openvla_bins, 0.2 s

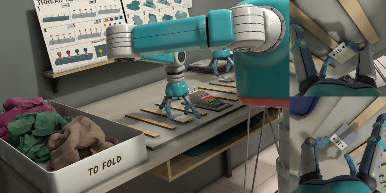R 377 -117 1699, 13 95 28, -77 28 -58, 57, tips 0 -35 123, 97 0 108, 0 35 123, -94 0 110. L 124 65 1259, 13 95 28, 77 -28 58, 54, tips 0 33 124, 96 0 109, 0 -34 123, -95 0 110. Base. Camera 456, -13 -95 -27

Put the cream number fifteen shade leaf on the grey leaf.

130 136 130 128 128 128 116 128 128 128 128 128 128 128 128 128 128 128 128 128 129 128 128 128 128 89 128 129 128 128 128 128 128 127 128 128 128 128 128 128 128
